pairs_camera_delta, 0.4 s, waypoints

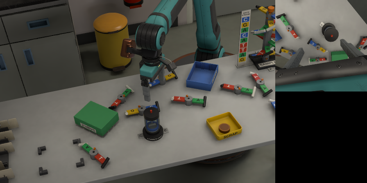R 61 -14 1622, 9 75 65, -45 62 -65, 110. Camera 1253, -9 -75 -65

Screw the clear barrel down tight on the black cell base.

position x=+1 y=-3 z=+0 rotation rx=-0.1 ry=-0.4 rz=-0.5
